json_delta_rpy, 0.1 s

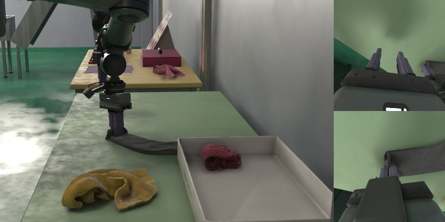R 395 -4 816, 2 -6 -100, 44 -90 6, 6. L 422 234 917, 0 0 -100, 31 -95 0, 44. Base. Camera 31 -1506 1260, 32 92 -24, 94 -33 0

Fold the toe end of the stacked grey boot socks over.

{"right": {"position": {"x": 2.4, "y": -2.7, "z": 6.8}, "rotation": {"roll": 0.1, "pitch": 0.4, "yaw": 1.1}, "grip": 0.08}}
